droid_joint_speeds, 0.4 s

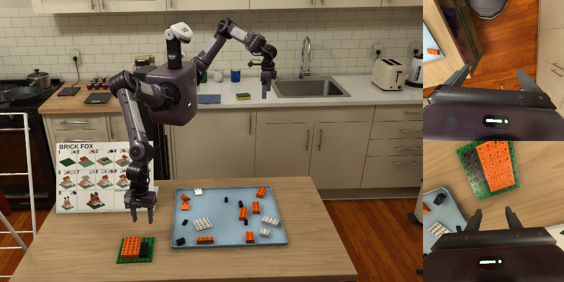R joints 13 125 -70 93 -33 30 -14, 182 -683 80, 0 -1 -100, -99 -13 0, 53. L joints 147 15 -131 88 -74 55 150, 498 119 355, 0 0 -100, 0 100 0, 110. Torso joints 755. Base. Camera 813 -1708 993, -29 85 -44, 95 31 -2

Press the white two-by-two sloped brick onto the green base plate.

[0.33, 0.17, 0.16, 0.79, -0.28, -0.46, 1.09, 0.80, 0.00, 0.00, 0.00, 0.00, 0.00, 0.00, 0.00, 0.00, 0.000, 0.000, 0.000, 0.000]
